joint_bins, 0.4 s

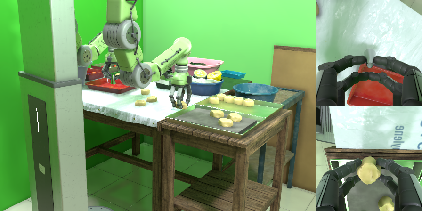R joints -8 -5 18 97 125 142 120, 435 -146 59, 0 1 -100, 98 22 0, 29, tips 18 -23 147, 18 23 147, -18 23 146, -18 -23 146. L joints 21 -11 37 87 120 148 44, 426 331 96, 0 0 -100, -58 82 0, 13, tips 18 15 131, 18 -14 131, -18 -6 131, -18 5 131. Torso joints 739. Base. Camera -756 -1250 530, 66 69 -28, 72 -69 1

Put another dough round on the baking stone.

182 126 133 125 131 124 81 56 128 128 128 128 128 128 128 128 128 128 128 128 128 128 128 128 128 128 128 0 128 128 128 128 128 128 128 128 128 128 128 128 128 128 128 128
